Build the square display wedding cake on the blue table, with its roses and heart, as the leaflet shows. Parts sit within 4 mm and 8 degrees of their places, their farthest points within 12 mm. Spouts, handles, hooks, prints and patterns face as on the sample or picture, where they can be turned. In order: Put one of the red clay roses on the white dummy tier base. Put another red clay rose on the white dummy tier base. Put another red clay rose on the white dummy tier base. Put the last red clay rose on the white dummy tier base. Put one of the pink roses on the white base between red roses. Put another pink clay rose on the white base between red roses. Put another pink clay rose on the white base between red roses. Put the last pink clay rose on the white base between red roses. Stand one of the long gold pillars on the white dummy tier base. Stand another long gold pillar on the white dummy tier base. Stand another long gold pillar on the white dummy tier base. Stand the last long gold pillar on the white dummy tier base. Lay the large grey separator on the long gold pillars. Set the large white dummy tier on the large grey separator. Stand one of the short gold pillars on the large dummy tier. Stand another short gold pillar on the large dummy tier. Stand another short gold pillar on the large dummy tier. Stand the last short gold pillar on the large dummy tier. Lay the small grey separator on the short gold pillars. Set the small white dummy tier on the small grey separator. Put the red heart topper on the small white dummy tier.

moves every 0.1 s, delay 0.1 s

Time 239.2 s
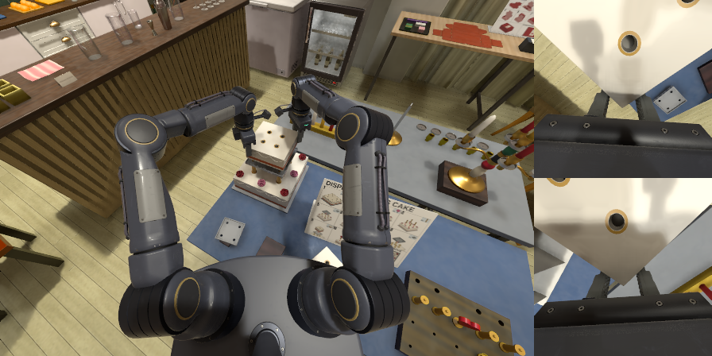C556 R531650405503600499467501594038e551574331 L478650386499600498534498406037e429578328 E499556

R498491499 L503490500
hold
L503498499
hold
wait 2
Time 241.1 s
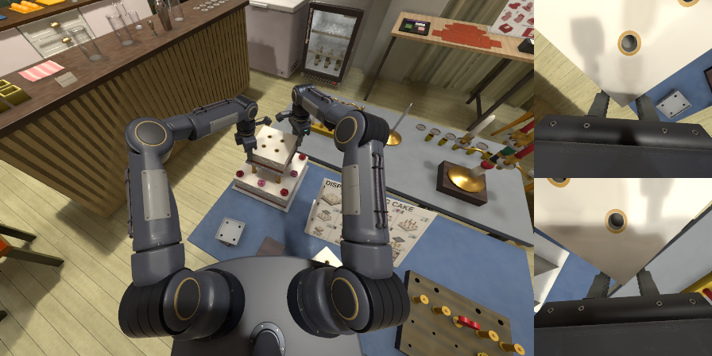C556 R531658407501600501467500594037e552578334 L479659387498600498534499406037e431582331 E499556

L503506499
R498512496
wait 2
R498512496497499499497
hold
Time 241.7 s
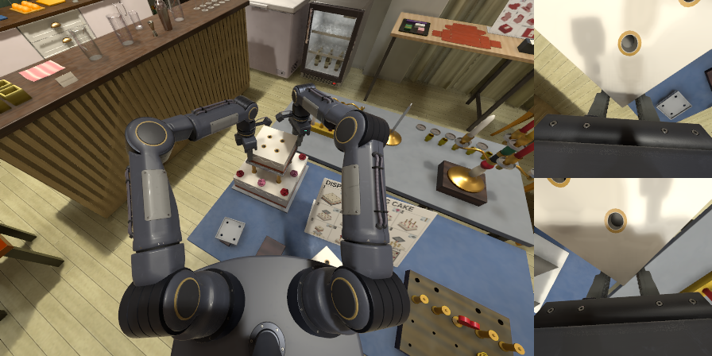C556 R531658407501600501467499594037e552578334 L479660388497600499534499406037e431582331 E499556

hold
R498507496 L503499499
R498502495 L503494499
R497501495 L502494499
R496501494 L502496497
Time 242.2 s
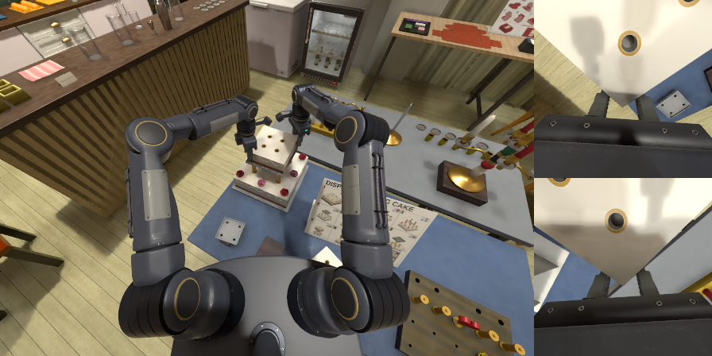C556 R531658406501600500466500594037e552578333 L479659387497600497534498406037e431581330 E499556

R496504494 L502500497
R497508495 L502504498
R497510495 L502506499500500499497
R497512495 L502507499e500509504
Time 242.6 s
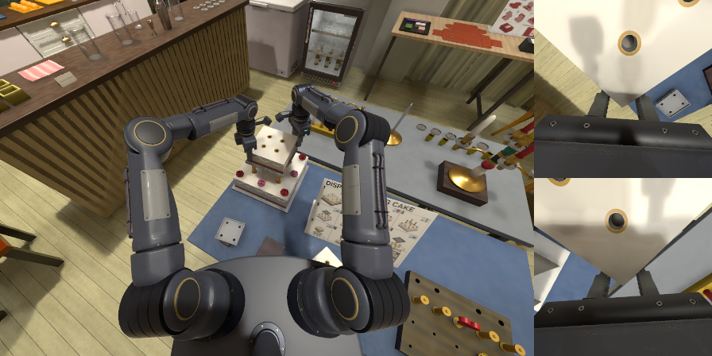C556 R531658406501600500466500594037e552577333 L478659386497600497534498406037e430581330 E499556

R497512495497500500500
hold
L503504499498501500500
hold
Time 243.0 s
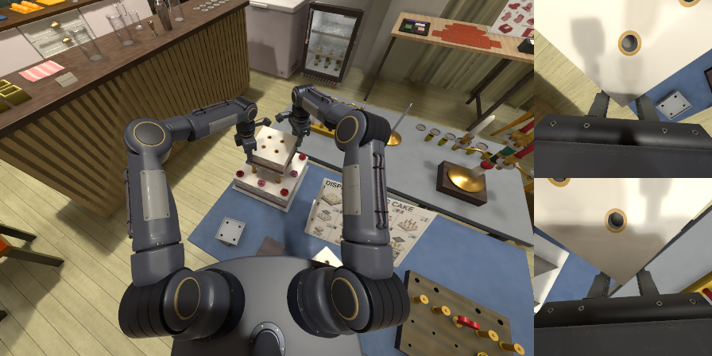C556 R531658406501600501467499594037e552577334 L478660387498600498534499406037e430582331 E499556

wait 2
R497506495 L503498499
R497502495497500499497 L502494499
R497501494 L502493498
R496501493498500500500 L502495497
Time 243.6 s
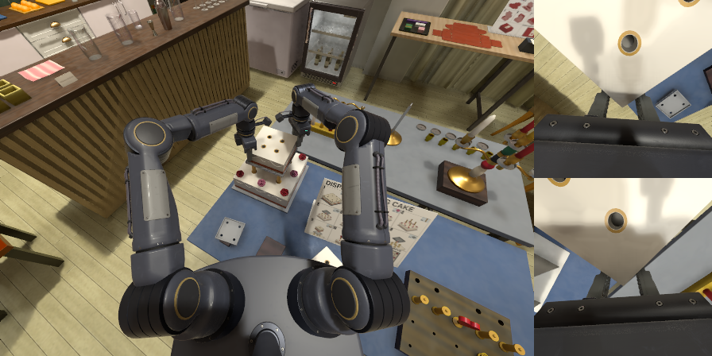C556 R531658406501600500467500594037e552577333 L478659386497600497534498406037e430582330 E499556

R496504494 L502500496
R497507495 L503504498
R497508497 L503506499
R497506497499500500497 L503504499
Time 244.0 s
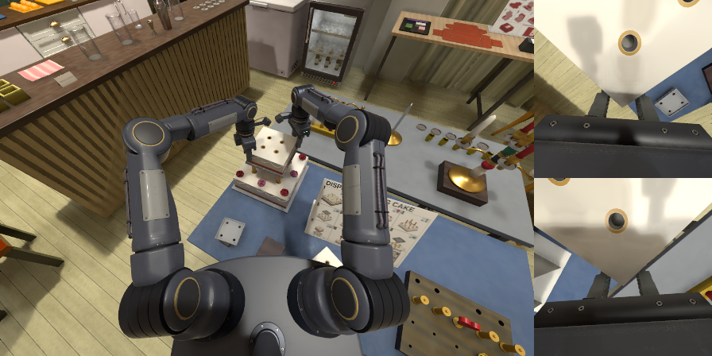C556 R531660404501600499467501594037e552577333 L478660385498600496534497406036e430582330 E499556

L503503499
R497506497 L503503500501500500497
hold
hold
hold
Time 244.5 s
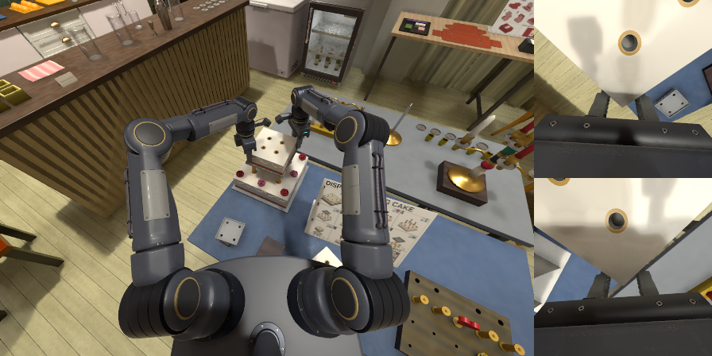C556 R531660405501600499467501594036e552578334 L478660386498600496534497406036e430582330 E499556

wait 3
R497506497499500500503 L503503500501500500503
hold
R499505497499500500530 L501503499501501500530
R502505498 L498502498
R505502499 L494497497
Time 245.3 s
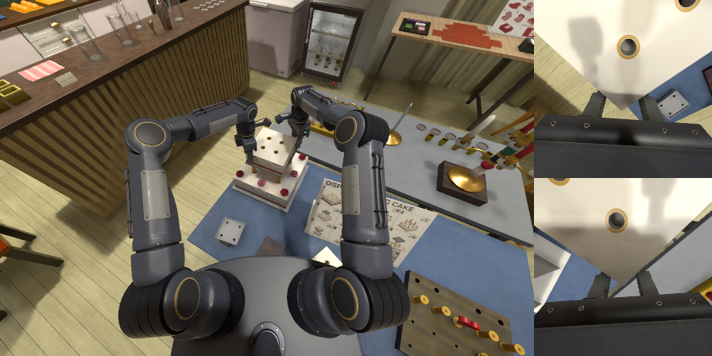C556 R530660405501600499466501594036e552578333 L479661386498600497533498406054e430582330 E499556

R505495500 L494493497
R505487498 L495487496
R504480497 L495481495
R507470492 L490472492500498500500
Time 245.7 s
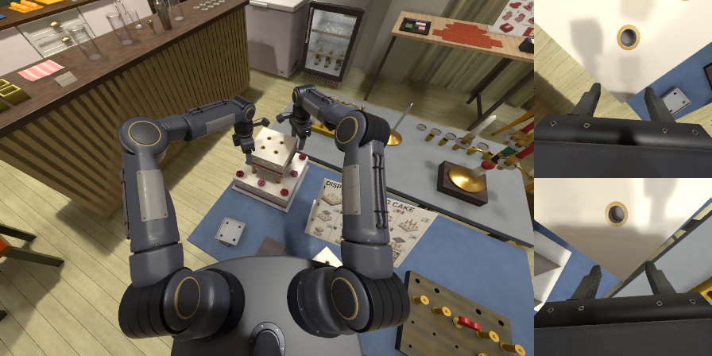C556 R532659405501600498467502594066e553578333 L477659385498600497533498406066e428580329 E499556

R513460485 L482465485500496500500e482480485
R521464476500506500500 L471465476500490500500e472475477
R528480469500517500500 L460471467500482500500e465471467
R532496465500525500500 L454478462500476500500
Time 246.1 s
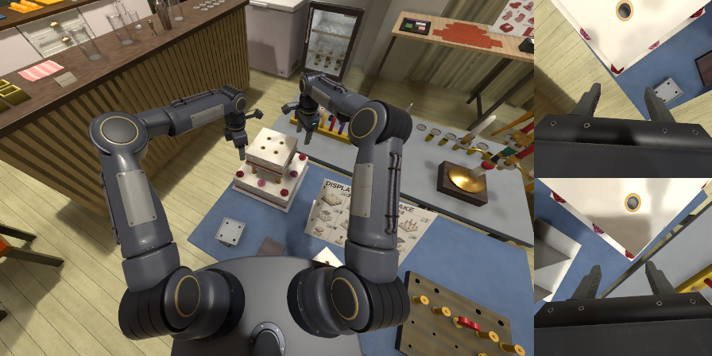C556 R537645399501600499469502595066e557567326 L469646379498600497540498408066e420571322 E499556

R532501465500528500500 L453483459500473500500
R531502464500528500500 L453484457500472500500
R531501464500528500500 L453485456500472500500
R531500464500528500500 L454485456500473500500
